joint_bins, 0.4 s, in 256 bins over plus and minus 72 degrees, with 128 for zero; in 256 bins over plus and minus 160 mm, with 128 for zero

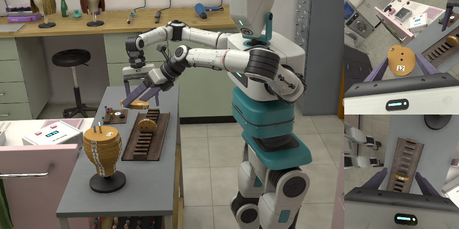R joints 99 47 -92 93 106 -88 -30, 484 -203 176, -4 19 -98, 97 -22 -8, 101. L joints 135 39 -118 113 -95 46 30, 556 80 328, 66 -33 -67, -65 -69 -30, 96. Torso joints 402. Base. Camera 725 1531 994, -18 -88 -45, -97 23 -6

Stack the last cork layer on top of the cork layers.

123 132 120 138 110 130 143 201 124 125 129 124 125 130 164 167 128 128 128 128
